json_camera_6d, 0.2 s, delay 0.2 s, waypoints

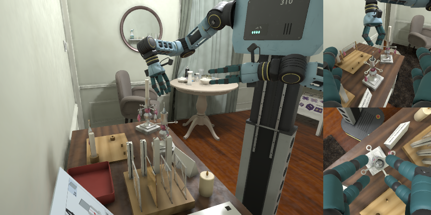R 11 -75 908, 36 93 11, -31 24 -92, 24, tips 19 -20 131, 19 20 131, -19 20 131, -19 -20 131. L 218 -122 718, -74 -5 67, 66 -24 71, 112, tips 19 66 131, 19 -66 131, -19 -66 131, -19 66 131. Base. Camera 1306, 0 -95 -32
{"right": {"position": [0.011, -0.075, 0.908], "rotation": [0.879, -0.295, -0.374, -0.313, 0.235, -0.920], "gripper": 0.024, "thumb": [0.019, -0.020, 0.131], "index": [0.019, 0.020, 0.131], "middle": [-0.019, 0.020, 0.131], "ring": [-0.019, -0.020, 0.131]}, "left": {"position": [0.218, -0.122, 0.718], "rotation": [-0.131, -0.969, -0.211, 0.659, -0.244, 0.712], "gripper": 0.112, "thumb": [0.019, 0.066, 0.131], "index": [0.019, -0.066, 0.131], "middle": [-0.019, -0.066, 0.131], "ring": [-0.019, 0.066, 0.131]}, "base": [0.000, 0.000, 0.000]}

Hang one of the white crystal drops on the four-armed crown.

{"right": {"position": [0.010, -0.064, 0.911], "rotation": [0.871, -0.368, 0.326, 0.428, 0.240, -0.871], "gripper": 0.024, "thumb": [0.019, -0.021, 0.131], "index": [0.019, 0.020, 0.131], "middle": [-0.019, 0.020, 0.131], "ring": [-0.019, -0.020, 0.131]}, "left": {"position": [0.219, -0.122, 0.718], "rotation": [-0.135, -0.968, -0.211, 0.660, -0.246, 0.709], "gripper": 0.112, "thumb": [0.019, 0.066, 0.131], "index": [0.019, -0.066, 0.131], "middle": [-0.019, -0.066, 0.131], "ring": [-0.019, 0.066, 0.131]}, "base": [0.000, 0.000, 0.000]}
